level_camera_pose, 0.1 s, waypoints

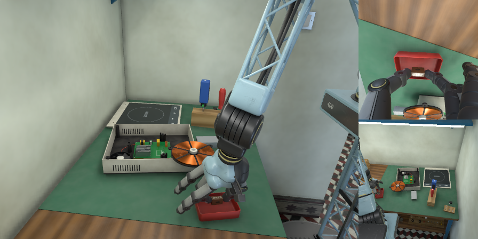R 130 504 552, -3 97 26, -99 1 -15, 29, tips 0 -28 176, 30 111 168, 0 24 178, -30 110 167. Base. Camera 557, 2 43 90, 100 -4 0
R532626388497597526401501485029t500500500i500500500m500500500r500500500 B500500500

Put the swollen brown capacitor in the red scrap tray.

R532629388496597526401500485015t500503499i500501499m500494498r500501500
